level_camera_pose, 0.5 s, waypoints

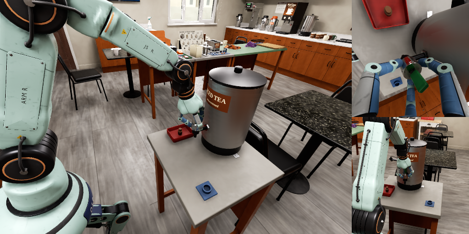R 94 401 535, 33 94 11, 93 -29 -24, 37, tips 0 -27 146, 24 14 147, -21 14 145. Camera 1365, 1 57 82, 100 -3 0
R524600384533594511593471476037t500500500i500500500m500500500

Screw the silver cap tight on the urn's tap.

R524600384534593512541497409022t500505499i489496495m506494498
